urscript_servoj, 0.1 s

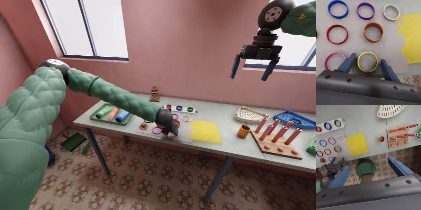R joints 121 49 -99 106 -67 98 -123, 710 -237 374, 0 0 -100, 0 -100 0, 110. L joints 103 40 -118 130 52 -64 -92, 653 72 22, 48 -12 -87, -25 -97 0, 72. Torso joints 562. Base. Camera 149 21 542, 81 21 -55, 25 -97 0
servoj([2.1093, 0.8596, -1.7305, 1.8485, -1.1728, 1.7140, -2.1517]) # right
rq_move(0) # right
servoj([1.7901, 0.6933, -2.0530, 2.2751, 0.9041, -1.1245, -1.6053]) # left
rq_move(87) # left
set_torso([0.562])
set_base([0.000, 0.000, 0.0000])

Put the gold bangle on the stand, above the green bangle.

servoj([1.7900, 0.6935, -2.0536, 2.2729, 0.9059, -1.1232, -1.6079]) # left
rq_move(124) # left
set_base([0.000, 0.000, -0.0002])
